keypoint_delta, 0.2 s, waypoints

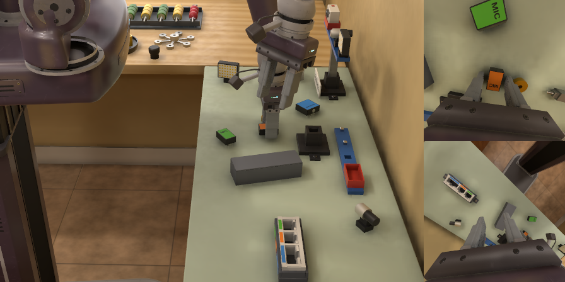R 113 527 999, -18 98 -4, -75 -11 65, 40. L 135 754 1267, 0 100 0, -5 0 100, 46. Base. Camera 772, 0 53 85, 100 1 0

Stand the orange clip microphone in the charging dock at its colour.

R500500500 L487500499500500501500500501 B500500500
